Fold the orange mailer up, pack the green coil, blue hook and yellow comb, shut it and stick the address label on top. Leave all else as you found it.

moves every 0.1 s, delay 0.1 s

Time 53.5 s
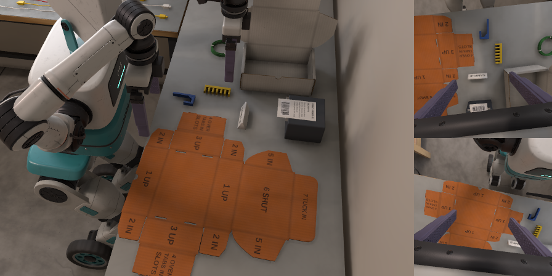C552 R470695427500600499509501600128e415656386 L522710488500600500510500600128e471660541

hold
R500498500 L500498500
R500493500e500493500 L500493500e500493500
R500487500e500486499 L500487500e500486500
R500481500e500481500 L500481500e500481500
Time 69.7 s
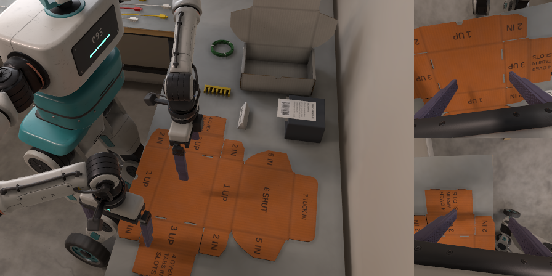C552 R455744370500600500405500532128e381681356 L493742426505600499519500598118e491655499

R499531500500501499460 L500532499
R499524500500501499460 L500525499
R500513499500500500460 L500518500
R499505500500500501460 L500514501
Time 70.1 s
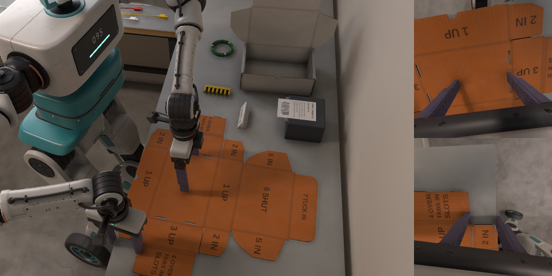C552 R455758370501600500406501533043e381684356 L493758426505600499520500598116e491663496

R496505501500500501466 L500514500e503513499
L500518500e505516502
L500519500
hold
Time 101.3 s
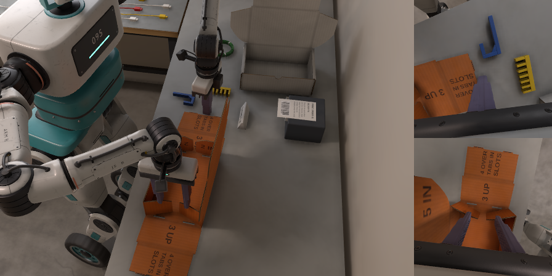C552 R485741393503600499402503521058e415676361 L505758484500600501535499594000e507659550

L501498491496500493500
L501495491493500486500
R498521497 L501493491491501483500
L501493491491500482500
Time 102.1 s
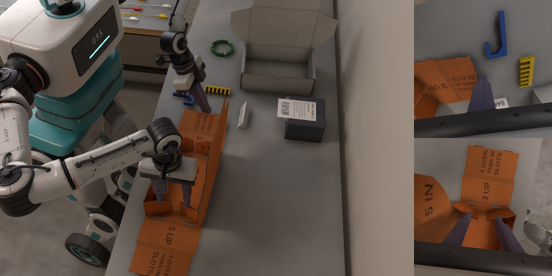C552 R485741393503600500402503521059e415676361 L505755483539591484526505596000e505653550

L497494493482492511500
L498489491481501516500e492523569
L499484483485507518500e490516552
L498482473491510518500e494502517
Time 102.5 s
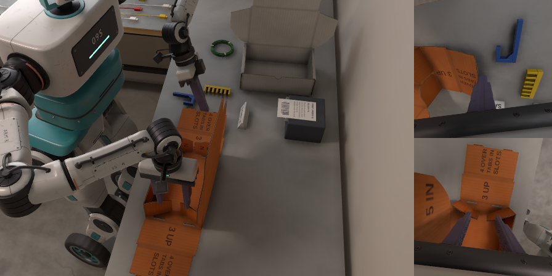C552 R485741393502600500402502521059e415677361 L504752481524590465514533593000e502660572

L497484463498510515500e504496484
L495492461504510513500e512498463
L495504469509507510500
L497513481511504507500
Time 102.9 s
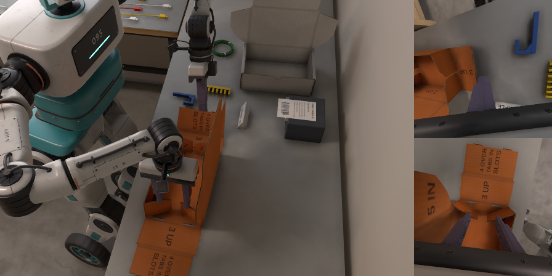C552 R485741393502600500402502521059e416676361 L502746468499593463520536591000e506659560

L499519492512502503500
L501521501511500499500
L502521503508500498500
L502518501505500499500
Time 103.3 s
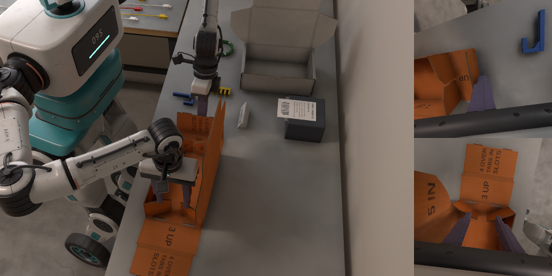C552 R485741393502600500402502521059e416676361 L501753466495597478521523595000e507660550

L502510499503500499500
hold
hold
hold
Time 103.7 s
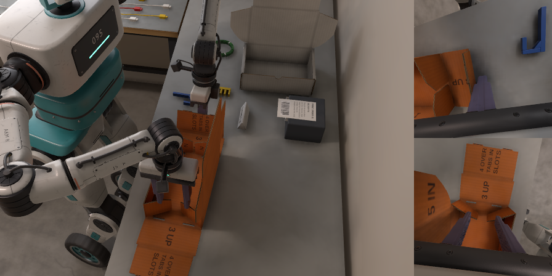C552 R485741393502600500402502521059e416676361 L501757467497598483522518596000e508661547

L501502499
L501502497
L500502492e499498491
L499500486499499501500
L499495486493499502500
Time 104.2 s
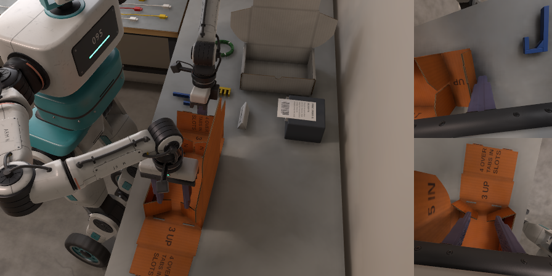C552 R485741393502600500402502521059e416676361 L501757465496598482522518596000e508660545

L499488489486500503500
L499480486482500504500
L498477484482500504525
L498479483485500503500
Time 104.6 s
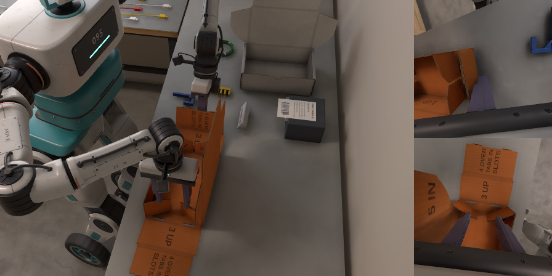C552 R484741393501600500402501521059e416676361 L500749461492591460519541589000e507663558

L498485485490500502540
L498489482494501502535e500499499
L497492479495501502500
L497490476495500501500
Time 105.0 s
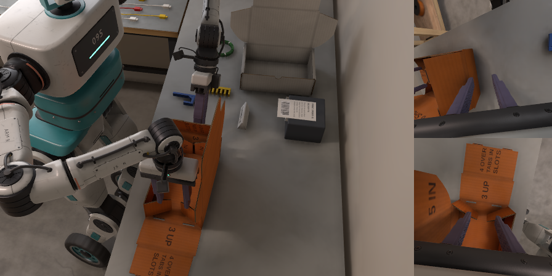C552 R485741393502600500402502521059e416677361 L499744455489587451519550584044e507664560

L497489477496500501495
L497494479
L497500480502500500489
L498503482511500498500
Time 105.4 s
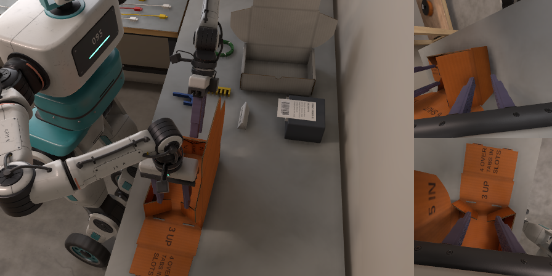C552 R485741393502600500402502521059e416677361 L497740446488584447519554582033e508664555

L499506483519500496500
L499514485526500494500e488481431
L499522492529500494500e482488426
L495526498526500495497
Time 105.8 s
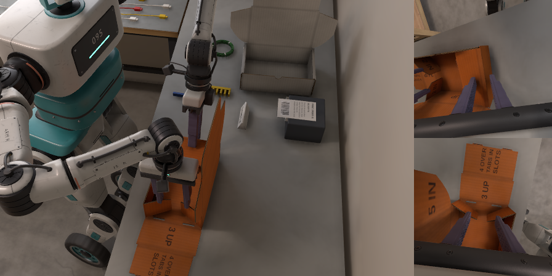C552 R485741393501600500402501521060e416676361 L496742441495597475521526594034e506657533

L492524500521500496500
R499517496 L495520502512500497500
R499515496 L499518502505500498469
L503512504
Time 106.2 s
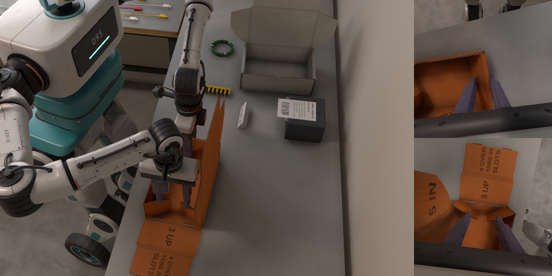C552 R485741393501600500402501521059e416677361 L493751441500600500522500598024e499658512

L503509504
L503510504
hold
R499515496
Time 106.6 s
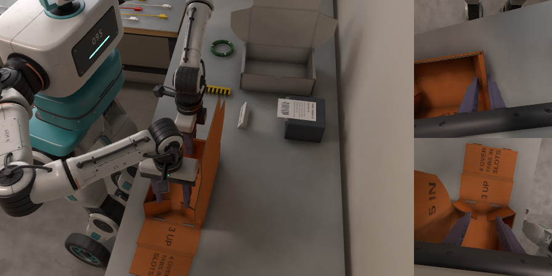C552 R485741393501600500402501521060e416677361 L493751442500600497522503598019e500658513

hold
L502509503502500500500
L502506503499500500500
L502503503496500501500
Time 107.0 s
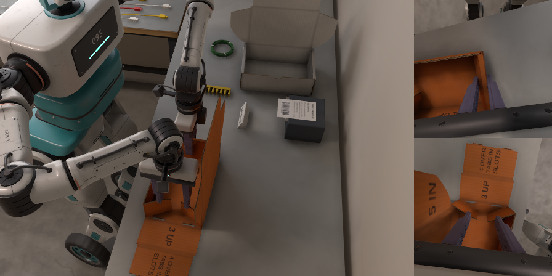C552 R485741393501600500402501521060e416677361 L493751442499600496522504598019e500658514

L502503502495500501500
L502503501496500501500
L502503500502500500500
L502503500506500499500
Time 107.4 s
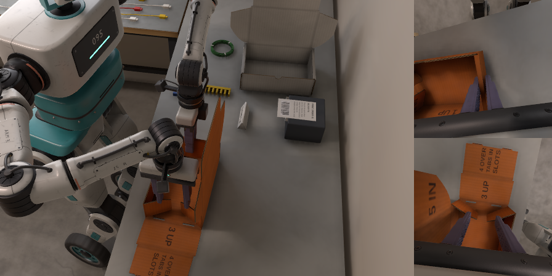C552 R485741393501600500402501521060e416677361 L493750443498599489521511597013e502658520

L502504500508500499500
L502504499508500499500
L502504499505500499500
hold
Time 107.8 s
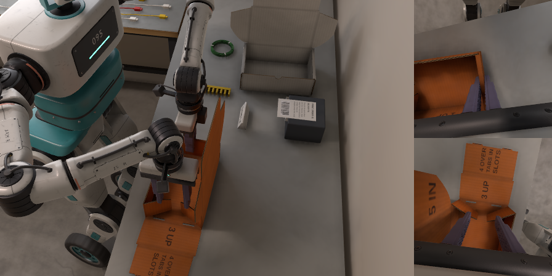C552 R485741393501600500402501521060e416677361 L494750443500600500521500598009e500658514

hold
L502508498
L502513499e500502498
L502518499
L502522499
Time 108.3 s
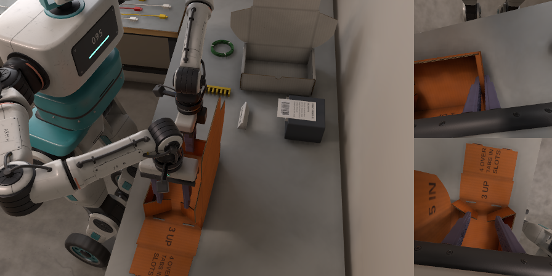C552 R485741393501600500402501521060e416676361 L494750443500600500521500598008e499658513

L502525499
L502528499
hold
hold
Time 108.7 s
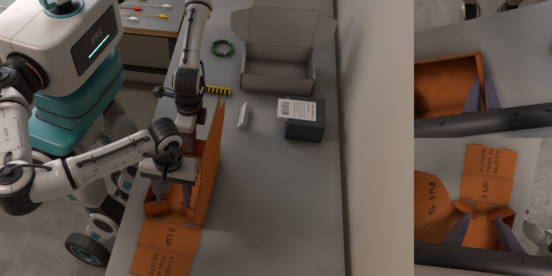C552 R485741393502600500402502521060e416677361 L494751443501600500521500598009e499658512

hold
R499509487 L501515499
R499502479 L501507500
R499494479 L501505499
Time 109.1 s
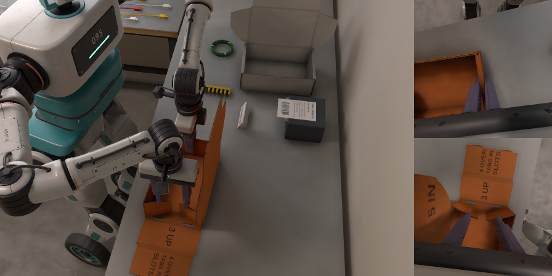C552 R484741389500600500402500521060e414677361 L494752443501600500521500598009e499658513

R501486488500504501460
R498487484500518500460
R495496474499533500460e487496496
R494502467500541500500e487498496
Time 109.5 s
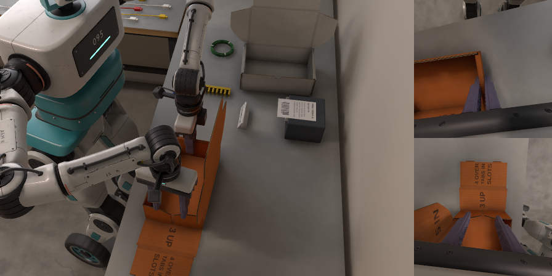C552 R483736382500600500408500539060e412676360 L494752443501600499521500598009e499658513

R494504467500541500460e487501496
R493510465500539500463e487504496
R493516463499537500500e489504497
R492522460499535501500
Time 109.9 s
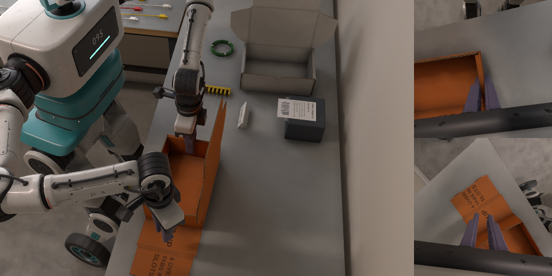C552 R480739367500600500448500585020e406676358 L494752442501600499521500598009e500658513

R492525458500533500500
R491528457500532500500
R492529460499529500500
R495529475499518500500
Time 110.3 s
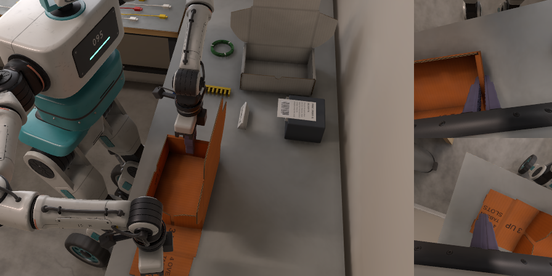C552 R476752347500600500502500600000e402681357 L494752442501600499521500598009e499658513

R498526490499507500500
R500516498
R501506500
R501504500500499500500
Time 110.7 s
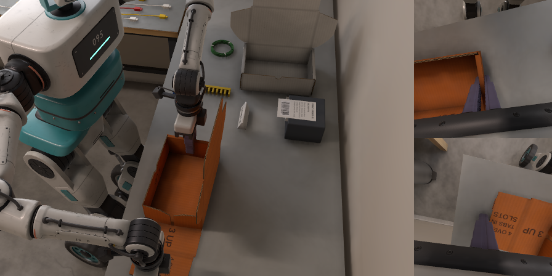C552 R475758344500600500508500600000e402683357 L494752442501600499521500598009e499658513

hold
R502504501
R503504506
R505504510500498500500
R505503511
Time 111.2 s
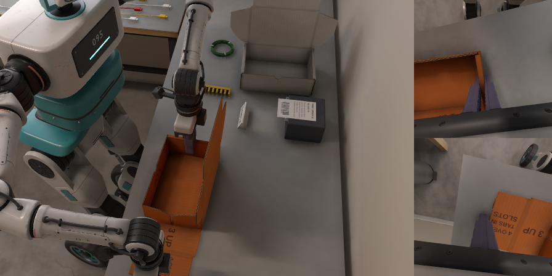C552 R475758345500600499508501600000e402683357 L494752442501600500521500598009e499658513

R504501508501498499500
R503499506501499492500
R503497506501499485500
R502495505500498481500
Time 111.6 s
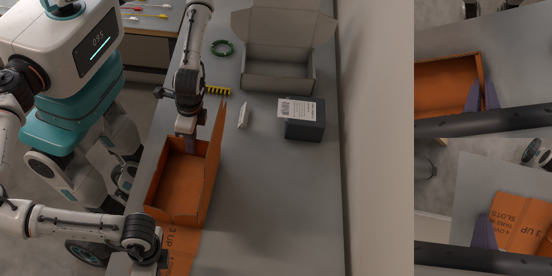C552 R476758346508600498508501600000e398683356 L494752443501600500521500598009e499658513

R502494505500499480500
R502494506503503480500
R502496506506507482500
R500498506510513488500 L500504500
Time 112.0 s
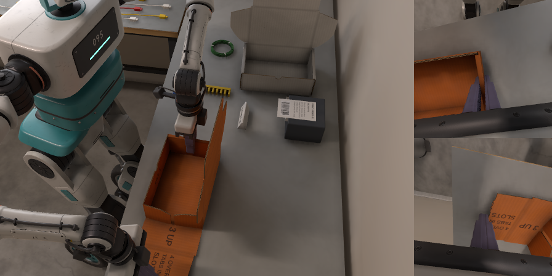C552 R476756346539592498514496599000e375685357 L494752443501600500521500598009e500658513

R499497506515516495500
R499494505520508502500
R502489507523498506500e524497495
R506483516521492510500e537495495
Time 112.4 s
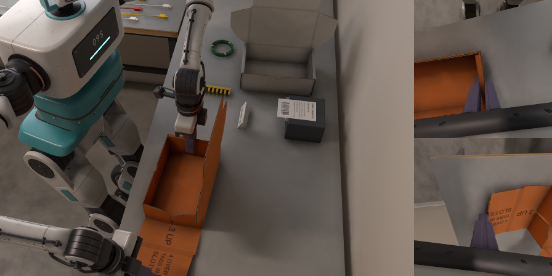C552 R475753348539590518527470592000e377685356 L494752443501600500522500598009e500658513

R508479527515489512500e543495496
R509484536508488514500e542495500
R509493537501489514500e539493502
R507504528495493513500
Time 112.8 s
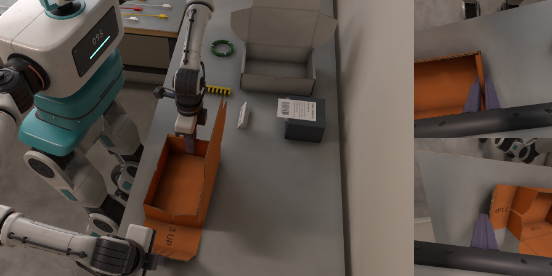C552 R478747358520592535520461590000e391683356 L494752443501600500521500598009e500658513

R504513516492496511500
R501518506491497507500
R500521499490499503500
R499521497492500502500
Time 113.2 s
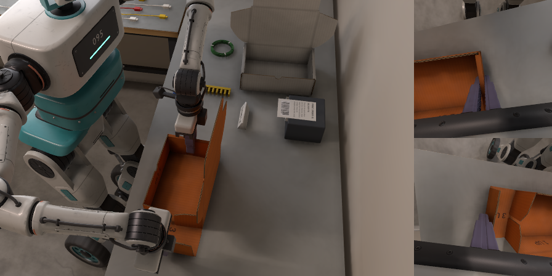C552 R479752363505597524520476595000e401681357 L494752443501600500521500598009e500658513

R499517497495499501500
R500509499497499500500
hold
hold
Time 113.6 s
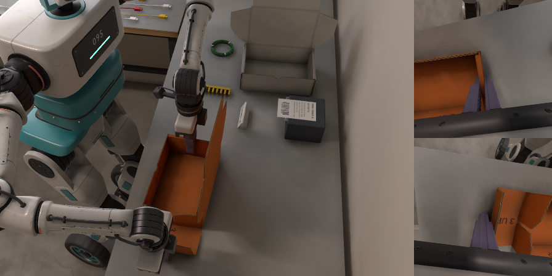C552 R479758363504598517520483596000e402683357 L494752443501600500521500598009e500658513

hold
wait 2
R500500500
hold
hold
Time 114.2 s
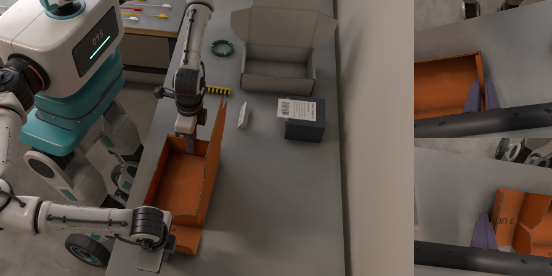C552 R479757363504598517520483596000e402683357 L494752443501600500521500598009e500658513

R500501506500501500500
R500500512501502500500
R501494512508502499500
R502488509515501497500
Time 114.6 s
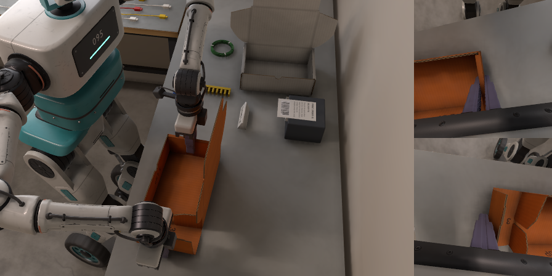C552 R479757365504598519522481596000e401683357 L494752443501600500522500598009e500658513

R503482510518500496500
R503477512517500496525
R503478512513500497500e498498499
R503483511509500498540e500497499
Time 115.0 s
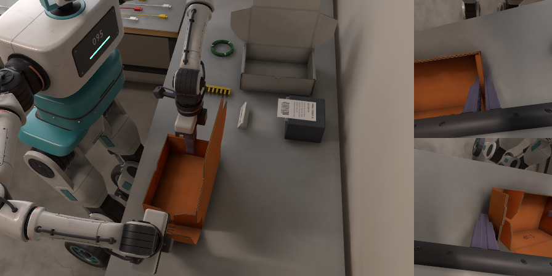C552 R480747370510590543520455587000e400683356 L494752443501600499522500598009e500658513

R504488514507500498540e501499499
R505491518505500499540e501500501
R506490521505500499529e501499501
R506488521504500499500e502499500
